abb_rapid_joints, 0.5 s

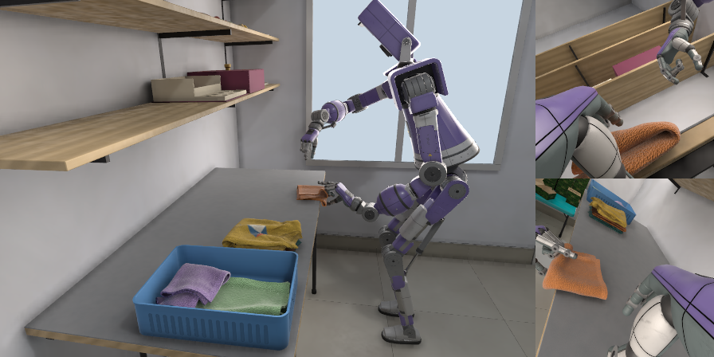R joints 80 49 -75 105 79 -41 -18, 478 -71 123, 6 12 -99, 41 90 13, 27, tips 15 18 124, 15 77 126, 7 43 75, -10 40 66. L joints 4 10 -12 74 0 58 5, 395 126 10, 92 -27 -28, -27 7 -96, 60, tips 15 5 125, 15 -98 126, 6 -43 74, -10 -40 66. Torso joints 454. Base. Camera 315 1580 569, 21 -92 -32, -98 -21 -3
T_ROB_R: MoveAbsJ [79.6,49.3,-75.2,104.9,78.9,-41.1,-18.0], vmax, fine, tool0;
T_ROB_R: g_MoveTo 27.2;
T_ROB_R: Set_thumb [14.5,17.6,124.1];
T_ROB_R: Set_index [15.1,76.5,125.6];
T_ROB_R: Set_middle [6.6,43.2,74.7];
T_ROB_R: Set_ring [-9.9,40.3,66.0];
T_ROB_L: MoveAbsJ [4.0,9.7,-12.2,74.0,0.4,58.1,5.1], vmax, fine, tool0;
T_ROB_L: g_MoveTo 60.4;
T_ROB_L: Set_thumb [14.8,4.9,124.6];
T_ROB_L: Set_index [14.8,-97.8,126.1];
T_ROB_L: Set_middle [5.8,-43.3,73.9];
T_ROB_L: Set_ring [-9.8,-40.0,66.1];
Set_torso [454.2];
Set_base [0.0,0.0,0.0];

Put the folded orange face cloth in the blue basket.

T_ROB_R: g_MoveTo 27.5;
T_ROB_R: Set_thumb [14.6,17.4,124.1];
T_ROB_R: Set_index [15.2,76.6,125.6];
T_ROB_R: Set_middle [6.6,43.2,74.8];
T_ROB_R: Set_ring [-9.9,40.3,66.1];
T_ROB_L: MoveAbsJ [1.4,10.9,-11.7,82.6,0.5,48.9,5.4], vmax, fine, tool0;
T_ROB_L: g_MoveTo 51.0;
T_ROB_L: Set_thumb [14.9,-2.2,124.2];
T_ROB_L: Set_index [14.9,-91.1,125.2];
T_ROB_L: Set_middle [5.8,-43.3,74.7];
T_ROB_L: Set_ring [-9.8,-40.5,65.7];
